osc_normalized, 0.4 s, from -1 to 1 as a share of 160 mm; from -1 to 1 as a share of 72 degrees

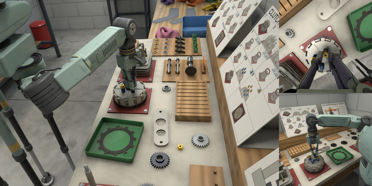R 620 78 114, 0 0 -100, -53 -85 0, 16. Base. Camera 831 -716 691, -18 77 -61, 98 16 -9

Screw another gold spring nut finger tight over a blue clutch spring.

[0.000, 0.000, 0.000, 0.000, 0.000, -0.693, 0.99, 0.000, 0.000, 0.000]
